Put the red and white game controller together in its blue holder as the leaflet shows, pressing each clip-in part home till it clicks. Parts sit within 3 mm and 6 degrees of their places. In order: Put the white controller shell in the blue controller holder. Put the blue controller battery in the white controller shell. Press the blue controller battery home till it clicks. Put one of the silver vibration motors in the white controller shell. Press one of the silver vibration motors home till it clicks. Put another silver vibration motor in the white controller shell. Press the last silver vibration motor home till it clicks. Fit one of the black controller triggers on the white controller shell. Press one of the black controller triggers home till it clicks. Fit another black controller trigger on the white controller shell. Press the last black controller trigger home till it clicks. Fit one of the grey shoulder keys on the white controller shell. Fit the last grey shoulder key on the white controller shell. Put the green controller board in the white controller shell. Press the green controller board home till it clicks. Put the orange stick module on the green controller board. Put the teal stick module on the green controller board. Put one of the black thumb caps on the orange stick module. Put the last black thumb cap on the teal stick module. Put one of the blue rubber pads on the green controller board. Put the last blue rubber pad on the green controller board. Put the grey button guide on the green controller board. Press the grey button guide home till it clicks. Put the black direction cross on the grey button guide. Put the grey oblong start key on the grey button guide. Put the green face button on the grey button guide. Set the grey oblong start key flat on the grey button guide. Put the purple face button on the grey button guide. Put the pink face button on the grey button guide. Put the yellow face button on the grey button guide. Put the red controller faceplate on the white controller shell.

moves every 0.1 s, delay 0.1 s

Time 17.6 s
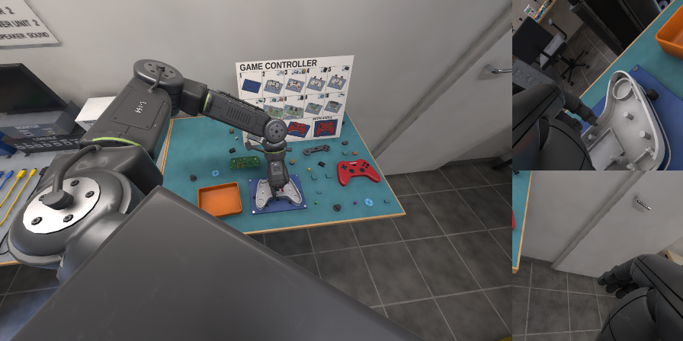C559 R633574243500600500548500588081t513490603i518589604m503589605r489590602l476588586e602563159 L512638314506600500488500599040t513497604i513425605m505462553r491464547l482465543e443562338 E529559

L499506500
L499507499
L499507499
L499508499
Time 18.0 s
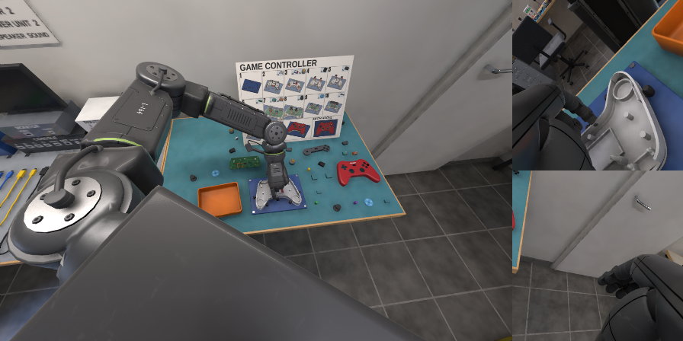C559 R633574243500600500548500588081t513490603i518589604m503589605r489590602l476588586e602563159 L512640314507600500488500599041t513497604i513426605m505462553r491464547l482465543e444563338 E529559

L499508500
hold
hold
hold
